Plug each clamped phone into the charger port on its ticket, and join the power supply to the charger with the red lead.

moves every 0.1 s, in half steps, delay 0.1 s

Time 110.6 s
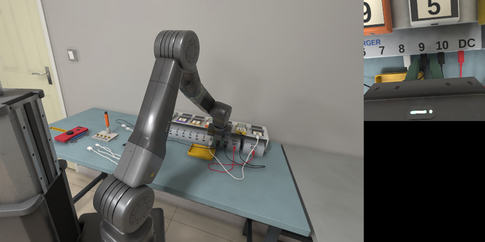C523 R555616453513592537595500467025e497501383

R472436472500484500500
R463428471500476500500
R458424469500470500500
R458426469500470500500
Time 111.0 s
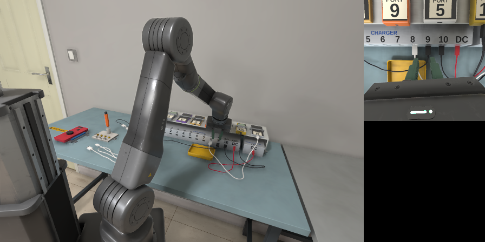C523 R550603448509592539598500478025e490495372

R464436474499476502500
R472448481499480502500
R479462484500486500500
R484474487500492500500
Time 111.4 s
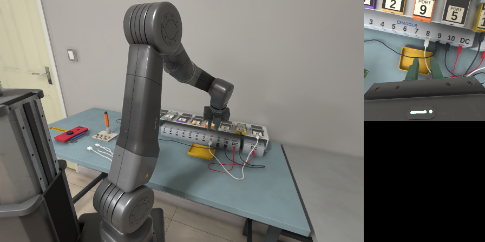C523 R542589443501592539600500497025e484491362

R491486491
hold
hold
hold
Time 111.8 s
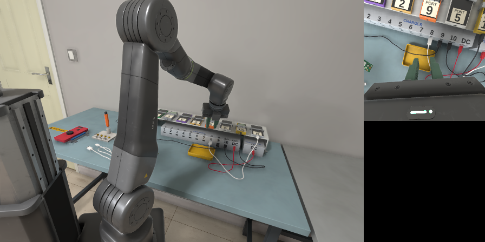C523 R540586441500592539600500500025e482490359

hold
B500500501
B497503508
B491507521
B484512536
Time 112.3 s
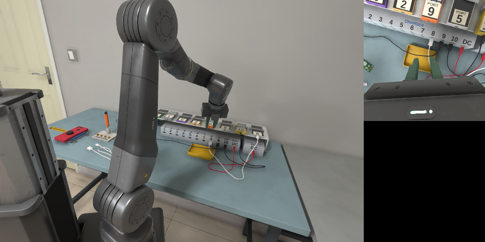C523 R538586443499592539600500502025e481490359

B478516549
B473520559
B470522567
B468523572
